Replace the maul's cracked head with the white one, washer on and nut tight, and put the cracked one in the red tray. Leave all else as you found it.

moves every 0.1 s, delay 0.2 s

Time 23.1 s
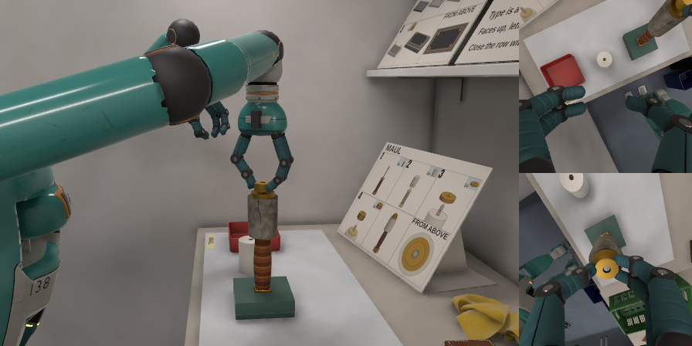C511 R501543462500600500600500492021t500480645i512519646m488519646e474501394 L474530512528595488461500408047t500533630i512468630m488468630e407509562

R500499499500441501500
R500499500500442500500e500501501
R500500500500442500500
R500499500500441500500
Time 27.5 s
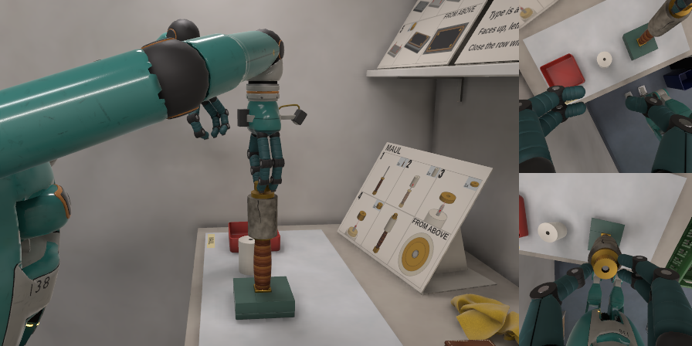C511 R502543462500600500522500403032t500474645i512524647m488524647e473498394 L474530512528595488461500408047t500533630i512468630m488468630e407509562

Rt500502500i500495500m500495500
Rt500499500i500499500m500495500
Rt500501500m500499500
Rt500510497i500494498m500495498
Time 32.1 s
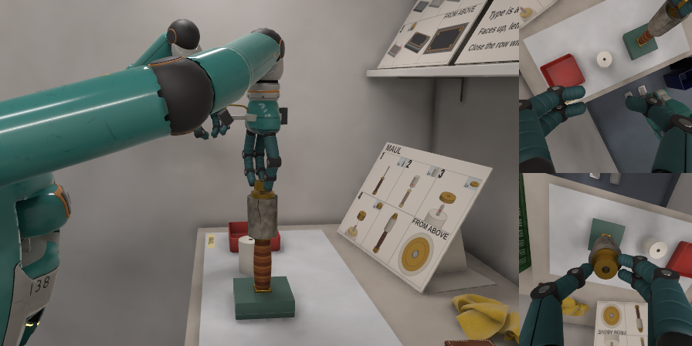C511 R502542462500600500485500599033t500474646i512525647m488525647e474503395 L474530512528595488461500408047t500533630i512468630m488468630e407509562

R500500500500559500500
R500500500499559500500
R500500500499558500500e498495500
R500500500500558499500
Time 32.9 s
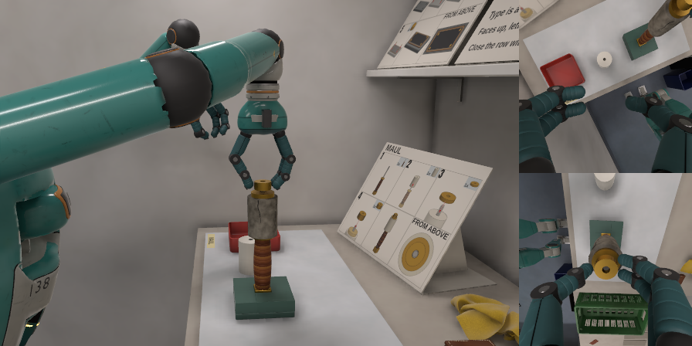C511 R502543462500600499600500507033t500474646i512525647m488525647e474500394 L474530512528595488461500408047t500533630i512468630m488468630e407510562

R500499500500554500500
R500500500500535500500
R500500500
hold
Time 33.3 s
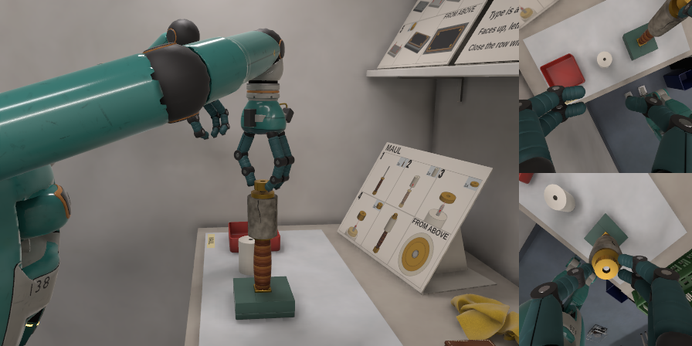C511 R502542462500600500574500433033t500474646i512525647m488525647e473499395 L474530512528595488461500408047t500533630i512468630m488468630e407509562

hold
R500500500500500500500t500505500i500495500m500496500
Ri500494500m500495500
R500501500t500505500m500495500
Rt500505500i500494500m500495500
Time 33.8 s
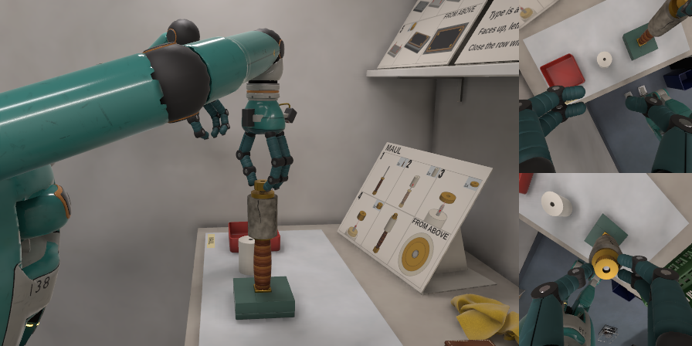C511 R501542462500600500571500430027t500477646i512521647m488522647e473499395 L474530512528595488461500408047t500533630i512468630m488468630e407509562

Rt500500499i500499500m500495500
Rt500505498i500496498m500497499
Rt500513495i500490496m500492497
Rt500521492i500484494m500487495
Rt500522491i500483494m500485494
Rm500485494
hold
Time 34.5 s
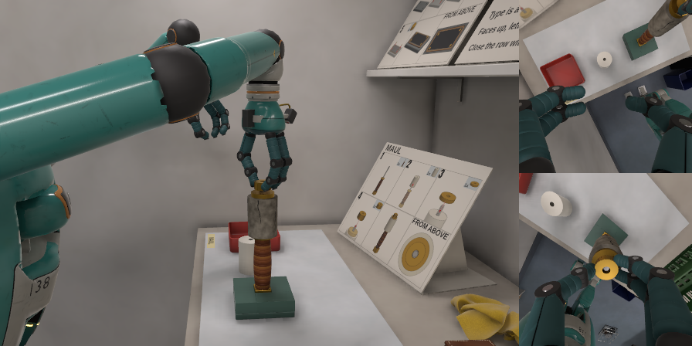C511 R501543462500600500571500430021t500480645i512519646m488518646e473499395 L474530512528595488461500408047t500533630i512468630m488468630e407509562

R500500500500496500500
R500500500500478500500
R500499500500458500500e500501500
R500499499500448500500
R500500499501447500500
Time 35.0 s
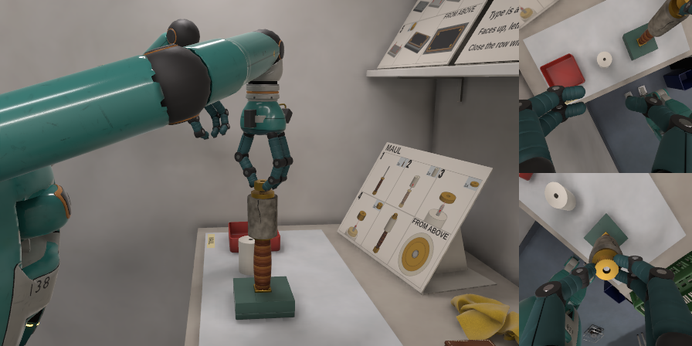C511 R501543462500600500590500457021t500480645i512519646m488518646e473499395 L474530512528595488461500408047t500533630i512468630m488468630e407509562

R500500500501446501500e501502500
R500499500500446500500
R500499500500446500500
R500500500500446500500
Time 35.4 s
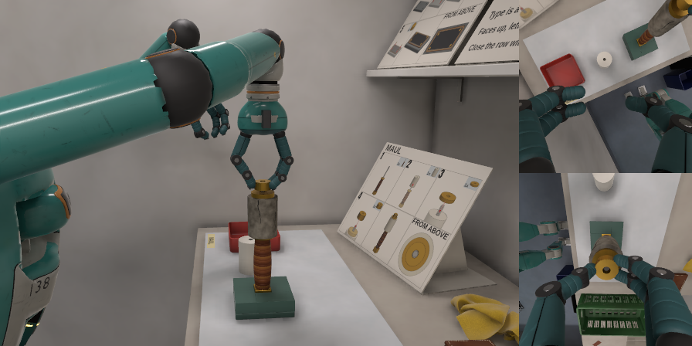C511 R501543462500600500594500534021t500480645i512518646m488518646e474501394 L474530512528595488461500408047t500533630i512468630m488468630e407510562

R500500500500447500500e500501500
R500499500500446500500
R500499500500446500500
R500500500500447500500
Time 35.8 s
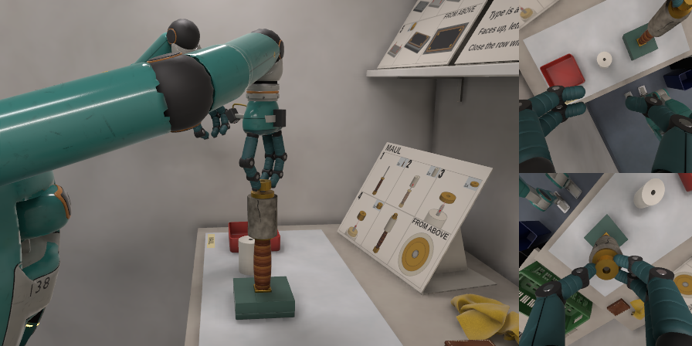C511 R502543462500600500539500592021t500480645i512519646m488518646e474502394 L474530512528595488461500408047t500533630i512468630m488468630e407509562

R500499500500446501500e499501500
R500499500500446501500
R500500500501446500500
R500500500501446500500
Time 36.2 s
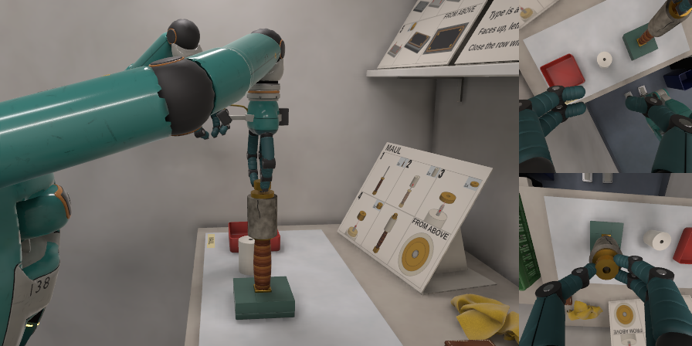C511 R502543462500600500461500592021t500480645i512518646m488518646e474503395 L474530512528595488461500408047t500533630i512468630m488468630e407509562

R500499500500447500500e499498500
R500499501500446500500
R500499501500446500500
R500500500500446500500
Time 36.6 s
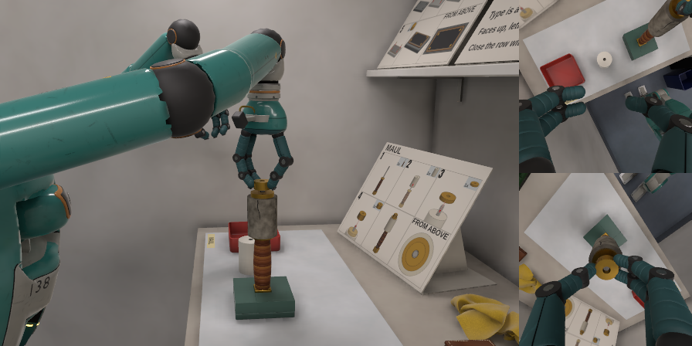C511 R502542462500600500407500536021t500480645i512518646m488518646e474503395 L474530512528595488461500408047t500533630i512468630m488468630e407509562

R500500500500446500500
R500500501501446500500e500500500
R500500501501446500500
R500499500500449500500
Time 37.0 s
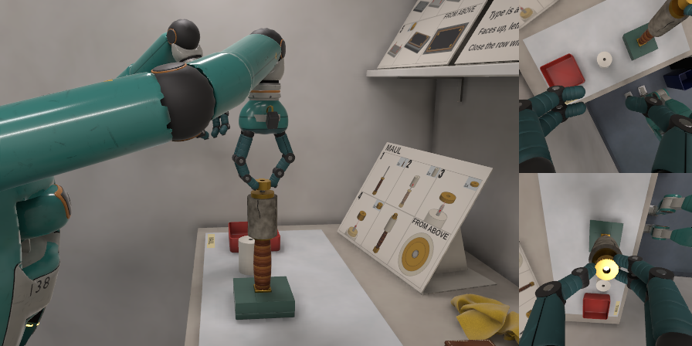C511 R502543462500600500410500457021t500480645i512518646m488518646e474504396 L474530512528595488461500408047t500533630i512468630m488468630e407509562

R499498500500469500500
R500497500500489500500
R500493500
R500489500
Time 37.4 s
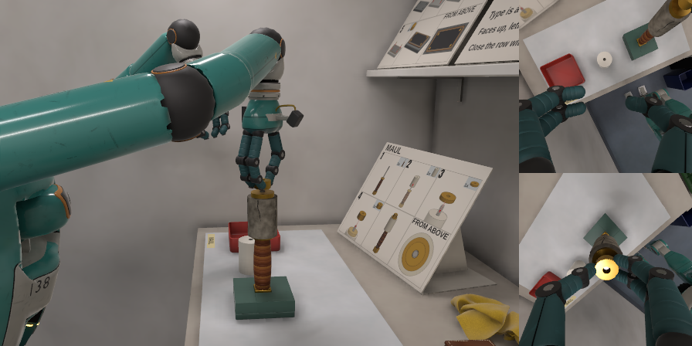C511 R502542462500600500440500420021t500480645i512518646m488518646e474505396 L474530512528595488461500408047t500533630i512468630m488468630e407509562

R500486500
R500487500
R500491500
hold
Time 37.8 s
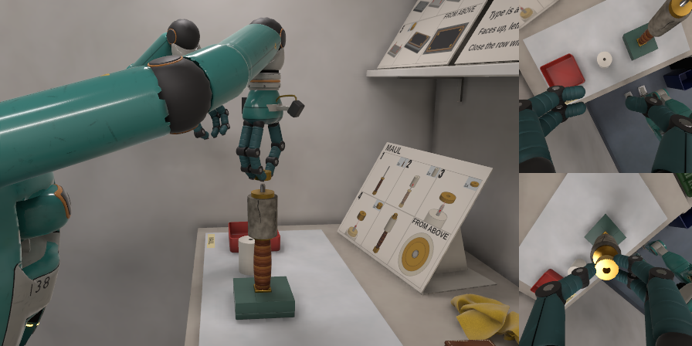C511 R502537462500600500440500420021t500480645i512518646m488518646e473502397 L474530512528595488461500408047t500533630i512468630m488468630e407509562

hold
hold
R504498489502500497500
R509495476503500494500e512498466
R514492463504500491500e513496452
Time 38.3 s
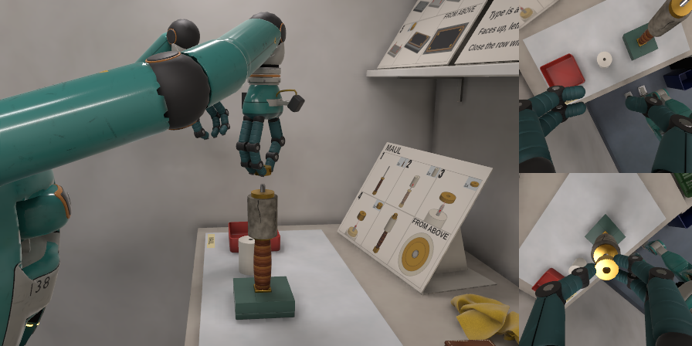C511 R502536462500600500440500420021t500480645i512518646m488518646e474501395 L474530512528595488461500408047t500533630i512468630m488468630e407509562

R515491457505500490500e511498445 L501500498
R516490455505500490500e507500443 L505501490501502502500
R517490455505500490500e503501446 L511502480502505503500
R518490455505500489500e499502447 L519502469504508504500e550506484
